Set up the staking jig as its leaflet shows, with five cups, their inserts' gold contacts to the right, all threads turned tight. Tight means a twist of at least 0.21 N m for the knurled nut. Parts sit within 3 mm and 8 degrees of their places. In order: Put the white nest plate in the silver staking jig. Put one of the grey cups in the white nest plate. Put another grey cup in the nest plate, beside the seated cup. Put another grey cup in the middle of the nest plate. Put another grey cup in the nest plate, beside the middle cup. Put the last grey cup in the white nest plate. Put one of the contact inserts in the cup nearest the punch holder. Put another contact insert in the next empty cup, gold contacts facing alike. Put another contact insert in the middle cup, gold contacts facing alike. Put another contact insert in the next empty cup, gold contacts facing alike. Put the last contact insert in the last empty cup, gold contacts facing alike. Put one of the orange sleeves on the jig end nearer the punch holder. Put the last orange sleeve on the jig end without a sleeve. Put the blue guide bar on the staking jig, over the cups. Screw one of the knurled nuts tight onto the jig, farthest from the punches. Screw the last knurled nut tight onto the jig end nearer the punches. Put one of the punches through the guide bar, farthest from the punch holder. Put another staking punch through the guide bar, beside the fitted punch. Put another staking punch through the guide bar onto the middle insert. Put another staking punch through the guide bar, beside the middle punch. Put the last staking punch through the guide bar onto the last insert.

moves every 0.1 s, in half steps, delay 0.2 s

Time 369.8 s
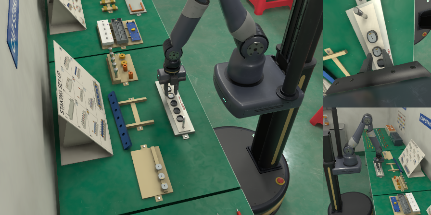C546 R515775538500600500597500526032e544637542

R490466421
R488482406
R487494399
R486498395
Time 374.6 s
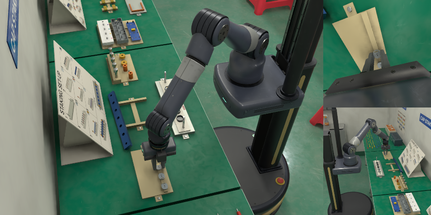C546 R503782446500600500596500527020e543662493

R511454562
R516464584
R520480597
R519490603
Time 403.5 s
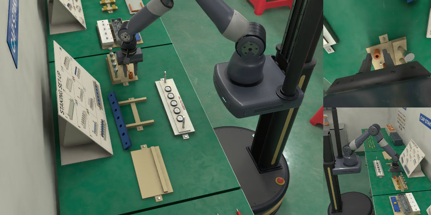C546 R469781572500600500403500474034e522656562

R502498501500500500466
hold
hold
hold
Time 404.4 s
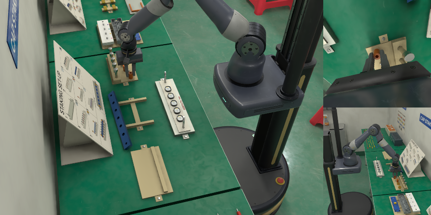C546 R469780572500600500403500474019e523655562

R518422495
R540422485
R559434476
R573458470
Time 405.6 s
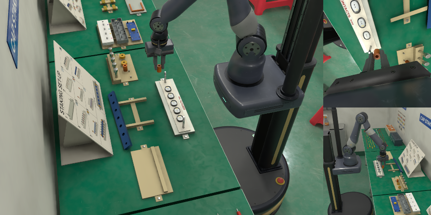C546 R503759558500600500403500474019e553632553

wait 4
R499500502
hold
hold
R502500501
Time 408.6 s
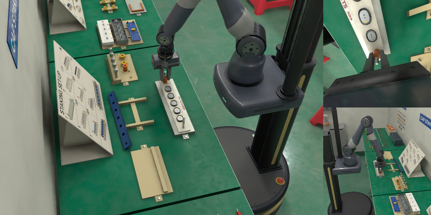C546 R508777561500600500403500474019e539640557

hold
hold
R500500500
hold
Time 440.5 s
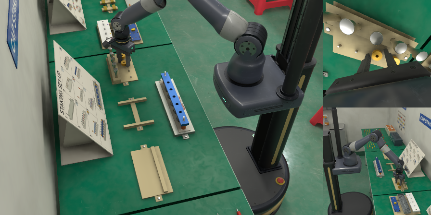C546 R459784596500600500420500560035e518666576

hold
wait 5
R503480499
R503460499
R503434497
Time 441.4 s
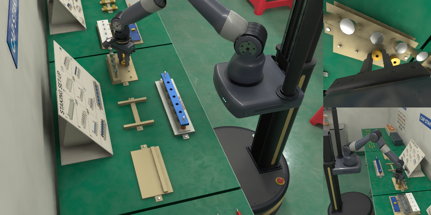C546 R459782596500600500420500559029e519665575

R504416495
R508418488
R514436478500498500500
R527462460500492500500
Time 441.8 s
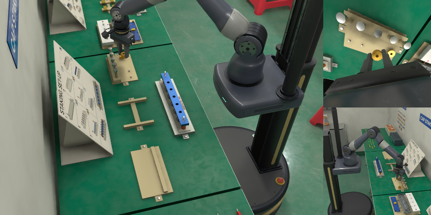C546 R460766595499600500420500559029e525656573

R538482440500488500500
R546494422500486500500
R551498413500482500500
R554498410500480500500
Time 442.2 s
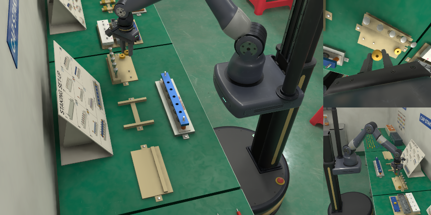C546 R468761582499600500415499553029e531648565

R555498409498478499500
R555500409498476499500
R554500410501476498500
R557500409501474498500
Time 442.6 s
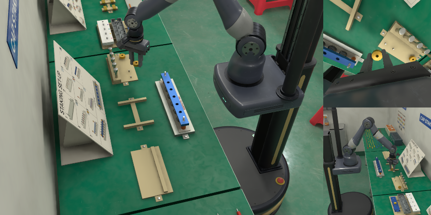C546 R479761562499600500407499538029e538641556

R557498409498472499500
R554498410498472499500
R555500409498472499500
R554500410500474500500
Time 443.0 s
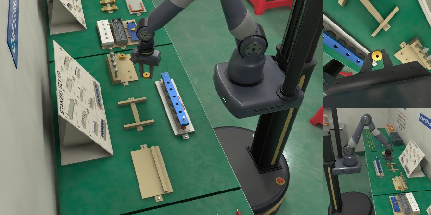C546 R492761542500600500402500518029e545636546

R555498409500474500500
R554498410498474499500
R554500410498474499500
R554500410498478499500
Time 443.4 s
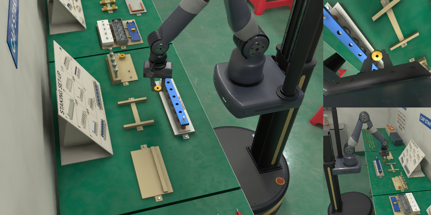C546 R504761522500600501400500497029e551633537

R555500409498480499500
R554498410498480499500
R551498413498482499500
R541502431498488499500
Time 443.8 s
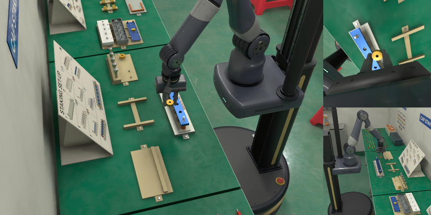C546 R516761502500600501402500481029e557633528

R530506450498492499500
R515504472
R508502488
R501500498500500500500
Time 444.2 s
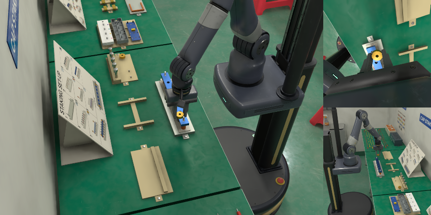C546 R523762490500600500403500474029e559634522

R500498500
hold
hold
hold
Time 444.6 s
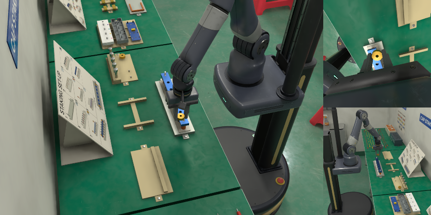C546 R523762489500600500403500474029e559634522

hold
R500498504
hold
R498500504
R499500502
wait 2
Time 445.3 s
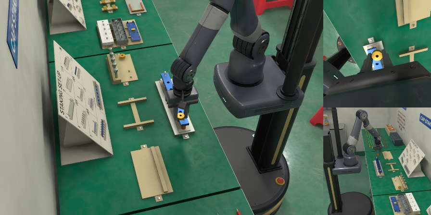C546 R523763490500600500403500474029e559634522

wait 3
R507500510
R514502517
R517502521
R516504518
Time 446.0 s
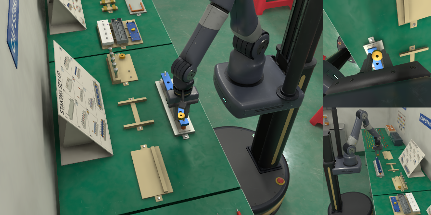C546 R524763491500600500403500474029e560633522

R510506511
R504508506
R503510503
R501512503
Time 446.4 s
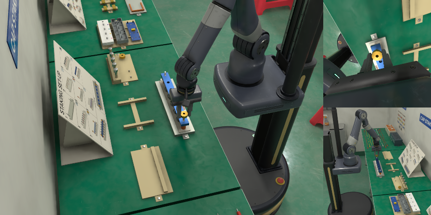C546 R526764494500600500403500474029e560633523

R501512503
R499512502
R500512500
R500510500
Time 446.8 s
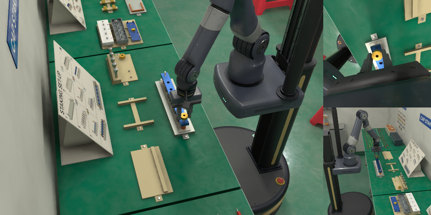C546 R527767494500600500403500474029e558634521

hold
R501502503
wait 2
R501502503500544500500
R501502503498588499500
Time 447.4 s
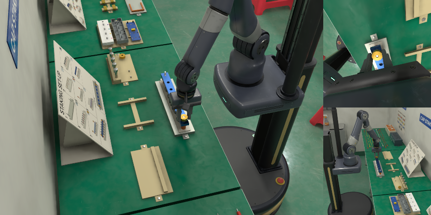C546 R527768494500600500403500474029e557635521

R499502502498604499500
R499502502500604500500
R499502502500604500500
R499502502498604499500
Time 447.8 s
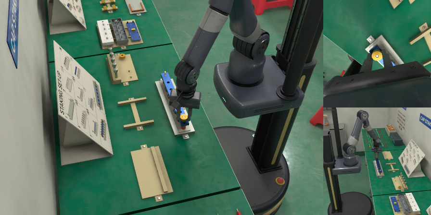C546 R527768494500600500406500535029e557635521

R499502502497606501500
R499502502499606502500
R501502503498606499500
R501502503498606499500
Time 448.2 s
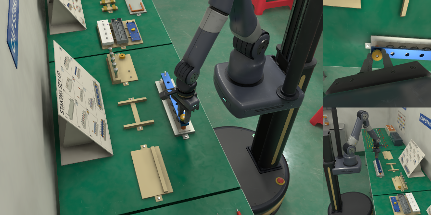C546 R526768494500600500458500591029e557635521

R501502503498606499500
R501502503498604499500
R501502503498604499500
R501502503498604499500
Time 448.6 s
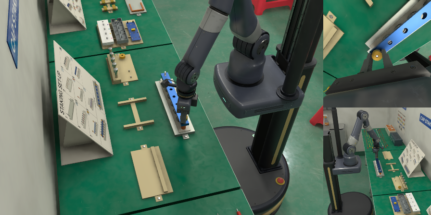C546 R527769494500600500536500593029e557635521

R501502503498606499500
R501502503500606500500
R501502503500606500500
R501502503498604499500
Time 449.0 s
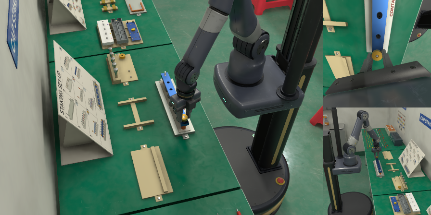C546 R527769494500600500592500540029e557635520

R501502503498604499500
R501502503500600500500
R501502503500570500500
R501502503500534500500
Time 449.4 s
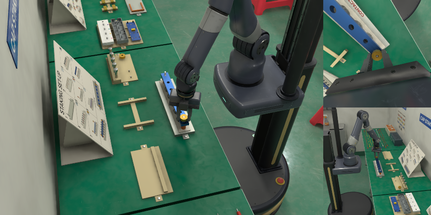C546 R527769494500600500593500463029e557635521

R501502503500514500500
hold
hold
R501502503500502500510
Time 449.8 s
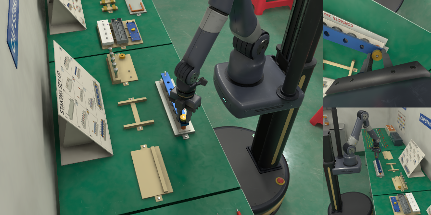C546 R527769494500600500581500442029e557635521

R501502503500502500508
hold
hold
R501498503500492500500
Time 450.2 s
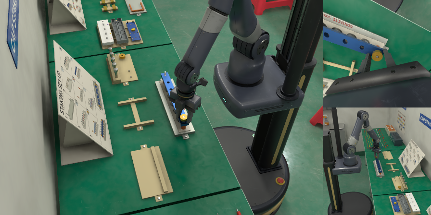C546 R527769494500600500581500441037e557635520

R499498502500456500500
R500498500500418500500
R500500500500402500500
R502500501502400501500
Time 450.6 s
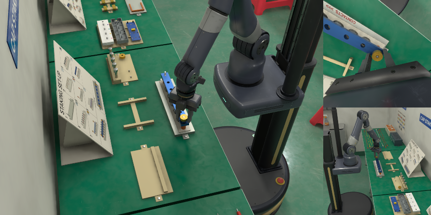C546 R527769494500600500596500470037e557635520

R501500503502398501500
R499498502500400500500
R499498502500400500500
R499500502500398500500
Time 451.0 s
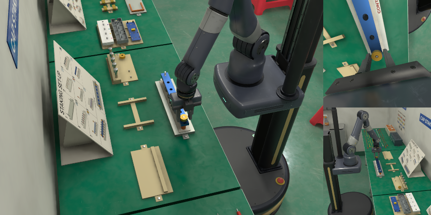C546 R527769494500600501589500545037e557635520

R501500503500400500500
R502498501500398500500
R502498501500400500500
R499500502502398501500
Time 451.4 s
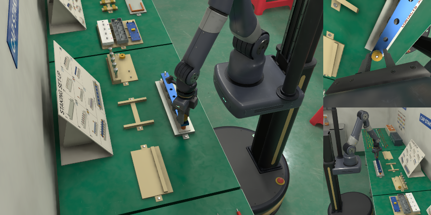C546 R527769494500600500532500595037e557635520

R499500502502400501500
R502500501500398500500
R501498503500398500500
R499498502500398500500
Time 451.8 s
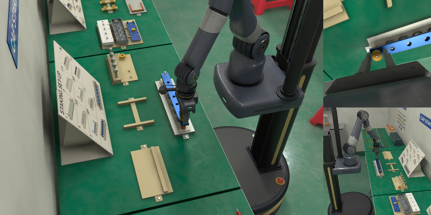C546 R527769494500600500457500590037e557635520

R500500500502398501500
R502500501502398501500
R501498503500400500500
R499498502500400500500
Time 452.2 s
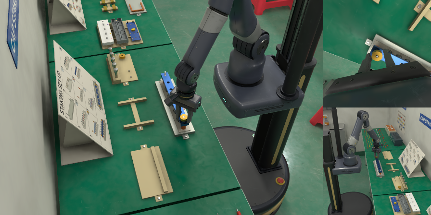C546 R527769494500600500406500533037e557635520

R499500502502400501500
R501500503502400501500
R501500503500398500500
R502498501500400500500
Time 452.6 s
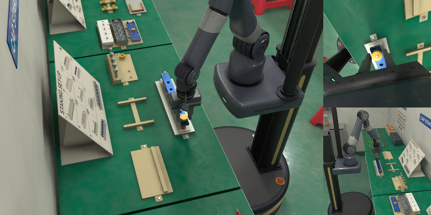C546 R527769494500600501409500458037e557635520

R500498500500400500500
R499498502500398500500
R501500503502400501500
R501500503501404503500
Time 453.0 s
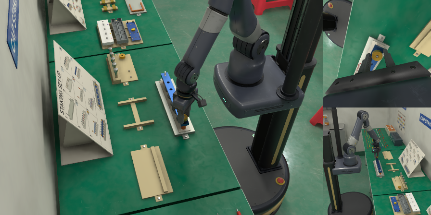C546 R526769494500600500473500404037e557635520

R502500501500434500500
R499498502500466500500
R499498502500486500500
hold
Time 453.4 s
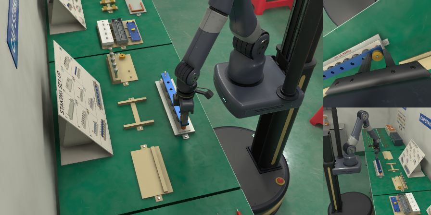C546 R527769494500600500515500401037e557635520

hold
R500500500500502500463
hold
hold
hold
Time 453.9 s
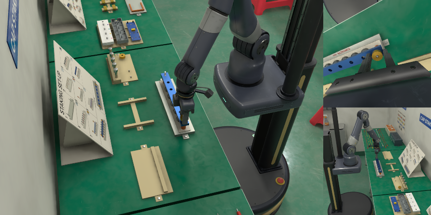C546 R526769494500600501516501401037e557635520

hold
hold
R501498503498506499500
R501500503498542499500
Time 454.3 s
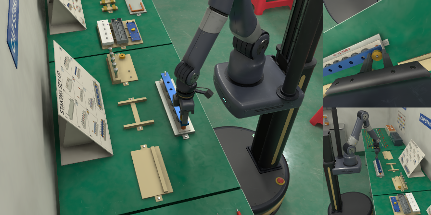C546 R526769494500600501516501401029e557635520

R501500503500582500500
R501500503500600500500
R501500503498602499500
R501500503498600499500
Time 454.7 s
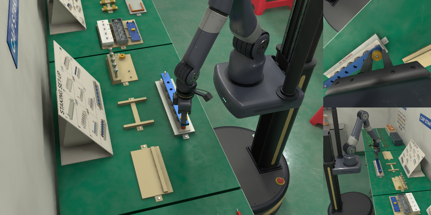C546 R526769494500600500474500403029e557635520

R501500503500602500500
R501500503500602500500
R501500503497600501500
R501500503497600501500
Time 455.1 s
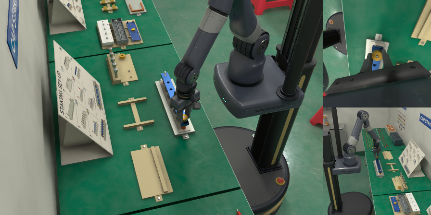C546 R527769494500600500414500449029e557635520

R501500503500602500500
R501500503500600500500
R501500503498602499500
R501500503498600499500
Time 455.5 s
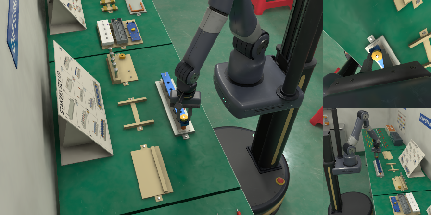C546 R527769494500600500403500525029e557635520

R500498500498602499500
R498498499500602500500
R497498501498600499500
R497498501497602501500
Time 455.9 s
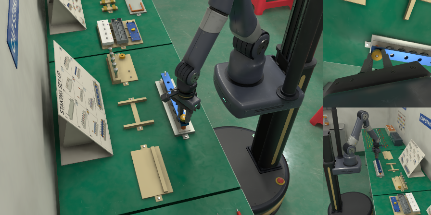C546 R527769494500600500447500585027e557635520

R497498501499602502500
R497498501497604501500
R498498504497600501500
R498498504497600501500
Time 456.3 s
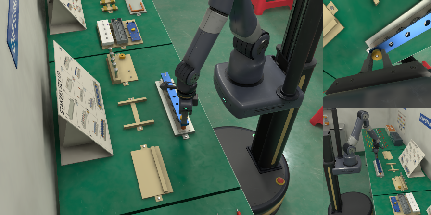C546 R527769494500600500532500595027e557635520

R498498504498602499500
R498498504498600499500
R498498504499602502500
R500498504499602502500
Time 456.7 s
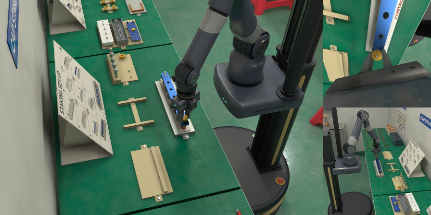C546 R527769494501600500584500554027e557635520

R500498504500602500500
R500498504500604500500
R500498504500596500500
R502498505500564500500
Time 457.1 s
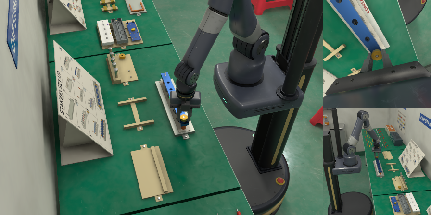C546 R526769494500600500598500478027e557635520

R502498505500532500500
R502498505500512500500
hold
R502498505500500500500
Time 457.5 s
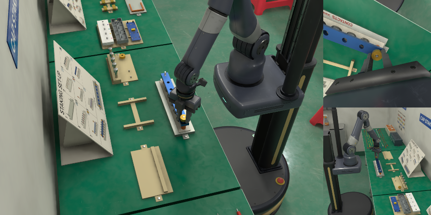C546 R526769494500600500581500441027e557635520

hold
R502498505500500500510
hold
hold
hold
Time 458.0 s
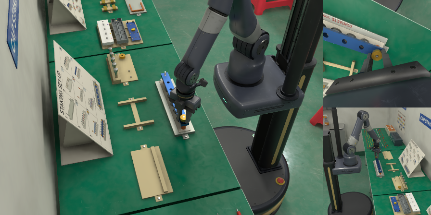C546 R527769494500600500580500440037e557635520

R500500500500492500500
R500500500500456500500
R502500501500418500500
R501498503500402500500
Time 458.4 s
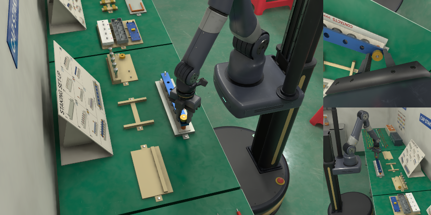C546 R526769494500600500584500446037e557635520

R501498503500400500500
R499500502500398500500
R500500500500400500500
R500498500499400502500
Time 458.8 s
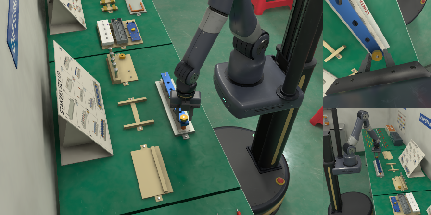C546 R527769494500600500599500517037e557635520

R501498503499400502500
R501500503502398501500
R501500503502400501500
R500498500502396501500
